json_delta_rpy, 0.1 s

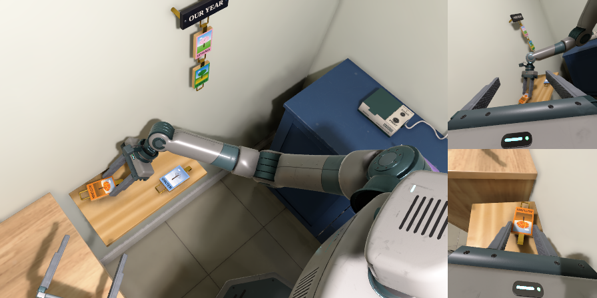R 736 -11 904, 36 60 -72, 86 -50 2, 57. L 553 192 1136, 39 -92 -7, -86 -34 -37, 128. Base. Camera 245 263 2062, 20 -45 -87, -83 -55 9

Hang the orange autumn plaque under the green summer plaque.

{"right": {"position": {"x": -7.5, "y": -15.5, "z": 8.9}, "rotation": {"roll": -3.6, "pitch": -1.4, "yaw": 3.2}, "grip": 0.37}}
